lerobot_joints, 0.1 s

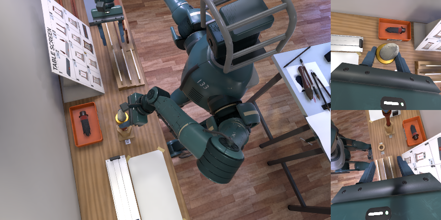R joints 125 73 -100 108 -43 84 -49, 380 -234 276, 0 61 -79, 100 -1 -1, 61. L joints 143 22 -126 130 -101 52 100, 422 60 185, 61 -10 -78, -17 -99 0, 51. Torso joints 304. Base. Camera 423 352 986, -20 -32 -92, -95 30 10
{"right_j1.pos": 124.7, "right_j2.pos": 72.6, "right_j3.pos": -100.4, "right_j4.pos": 108.2, "right_j5.pos": -43.2, "right_j6.pos": 83.8, "right_j7.pos": -48.6, "right_grip.pos": 55, "left_j1.pos": 143.0, "left_j2.pos": 22.0, "left_j3.pos": -125.8, "left_j4.pos": 130.1, "left_j5.pos": -101.0, "left_j6.pos": 52.5, "left_j7.pos": 99.9, "left_grip.pos": 46, "t1.pos": 304.4, "forward.pos": 0.0, "left.pos": 0.0, "turn_left.pos": 0.0}

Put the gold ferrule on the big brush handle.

{"right_j1.pos": 124.7, "right_j2.pos": 72.6, "right_j3.pos": -100.5, "right_j4.pos": 108.2, "right_j5.pos": -43.3, "right_j6.pos": 83.8, "right_j7.pos": -48.7, "right_grip.pos": 55, "left_j1.pos": 141.7, "left_j2.pos": 32.1, "left_j3.pos": -129.1, "left_j4.pos": 131.2, "left_j5.pos": -101.3, "left_j6.pos": 39.6, "left_j7.pos": 73.1, "left_grip.pos": 37, "t1.pos": 304.7, "forward.pos": 0.0, "left.pos": 0.0, "turn_left.pos": 0.0}
